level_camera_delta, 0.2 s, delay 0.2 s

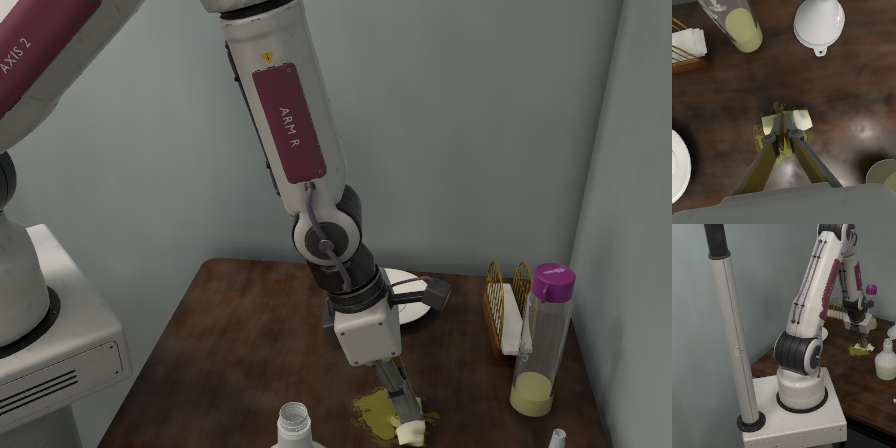R 85 595 594, 34 94 -1, -4 0 -100, 1. Camera 617, 0 49 87, 100 0 0

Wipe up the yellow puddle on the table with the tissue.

R472501495500501500499
